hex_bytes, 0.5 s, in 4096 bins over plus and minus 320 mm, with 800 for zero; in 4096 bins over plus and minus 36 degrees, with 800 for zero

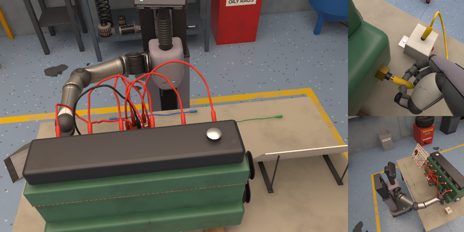R -440 1026 703, 48 79 -39, -86 50 -5, 2, tips 13 28 90, 16 46 91, 6 38 53, -8 36 47. Base. Camera 1102, -3 72 69, 100 4 0

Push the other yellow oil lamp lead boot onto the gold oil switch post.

8327FE811800800800FE28018197F08047EA7EE8008008008008008007FE8007FE
